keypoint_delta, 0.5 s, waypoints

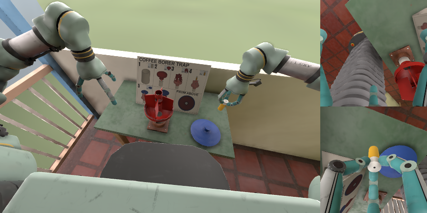R 344 440 371, 0 100 0, -42 0 -91, 17, tips 0 -15 145, 15 10 146, -15 8 146. L -246 339 339, -1 100 -5, 25 5 97, 142, tips 0 90 142, 78 -45 142, -78 -45 142. Base. Camera 1398, 0 79 61, 100 0 0

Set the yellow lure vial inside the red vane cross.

R410392492508501516492500480t500533475i459475457m543477457 L500500500t500500500i501500500m500500500 B500500500
